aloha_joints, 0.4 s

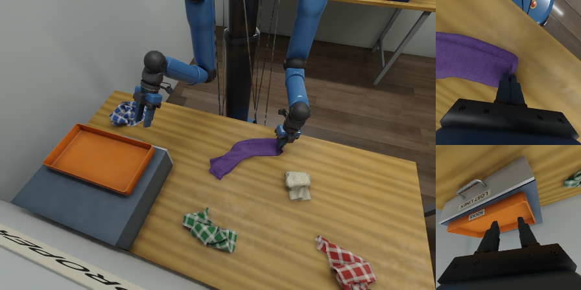R joints 46 -7 144 0 -98 0, 339 -487 256, 43 -45 -79, 72 69 0, 40. L joints -18 -1 102 7 -99 15, 410 80 32, -1 -13 -99, 6 99 -13, 5. Torso joints 728. Base. Camera 900 -262 885, -54 5 -84, 16 99 -4
[-0.310, -0.021, 1.787, 0.131, -1.732, 0.268, 0.05, 0.810, -0.125, 2.507, 0.003, -1.717, 0.001, 0.43, 0.728, 0.000, 0.000, 0.000]

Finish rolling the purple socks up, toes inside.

[-0.419, 0.015, 1.780, -0.005, -1.803, 0.315, 0.05, 0.810, -0.124, 2.506, 0.003, -1.717, 0.000, 0.43, 0.728, 0.000, 0.000, 0.000]
